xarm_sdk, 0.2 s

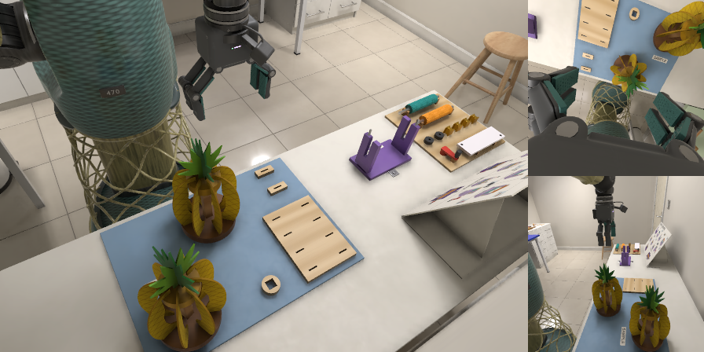R 556 200 354, 0 0 -100, 17 -99 0, 112. Camera 1047 52 760, -59 27 -76, 36 93 5
arm.set_servo_cartesian([555.9, 200.0, 353.8, 179.9, 0.0, 9.8])
arm.set_gripper_position(849)

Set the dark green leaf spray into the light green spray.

finish()
